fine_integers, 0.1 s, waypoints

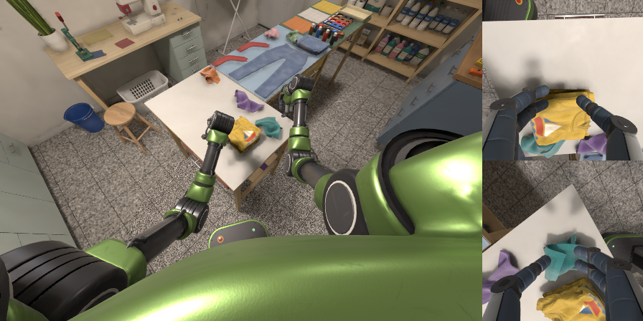R 677 -410 956, 0 0 -100, -100 -4 0, 35, tips 0 -27 146, 12 25 147, -12 25 147. L 580 -38 956, 10 -9 -99, 91 41 5, 41, tips 0 29 145, 12 -28 146, -12 -28 147. Base. Head -14 63. Camera 96 -18 1641, 44 -11 -89, -25 -97 0
67672,-41027,95607,-22633,21766,-17,3468,0,-2651,14559,1151,2532,14681,-1151,2523,14653,57972,-3770,95592,16396,25190,-343,4058,0,2936,14547,1151,-2837,14648,-1151,-2829,14663,0,0,0,-2507,10997

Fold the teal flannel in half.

63959,-39628,94481,-23378,20962,6,3531,0,-2700,14554,1152,2592,14676,-1151,2517,14647,58033,-3748,95657,16322,25235,-197,4111,0,2909,14542,1152,-2842,14704,-1151,-2852,14694,5,-33,-1,-2569,11024
